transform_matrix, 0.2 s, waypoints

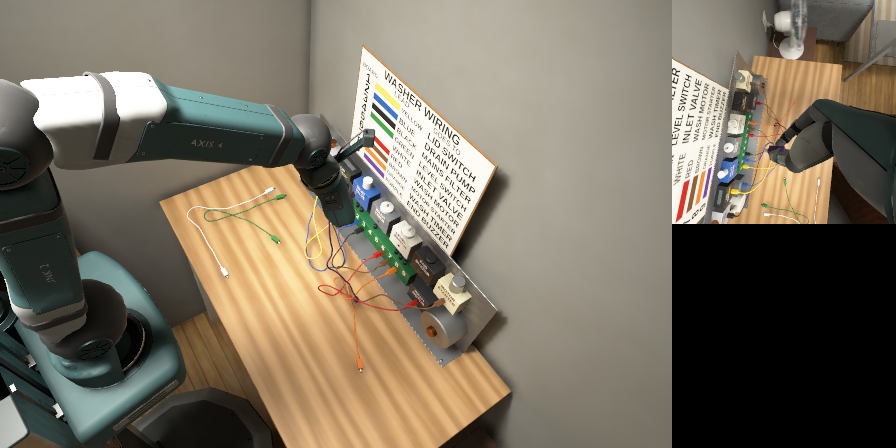R 532 -68 481, 66 39 -64, -31 -63 -71, 0, tips 16 35 124, 16 56 126, 7 45 63. Base. Camera 110 -425 1134, 44 40 -80, 73 -68 7
matrix: 0.683 -0.315 0.659 0.532 -0.671 -0.628 0.394 -0.068 0.290 -0.711 -0.640 0.481; gripper: 0.000; thumb: 0.016 0.035 0.124; index: 0.016 0.056 0.126; middle: 0.007 0.045 0.063
base: 0.000 0.000 0.000

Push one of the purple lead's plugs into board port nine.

matrix: 0.691 -0.309 0.653 0.534 -0.663 -0.630 0.404 -0.070 0.287 -0.712 -0.641 0.492; thumb: 0.019 0.059 0.113; index: 0.021 0.031 0.114
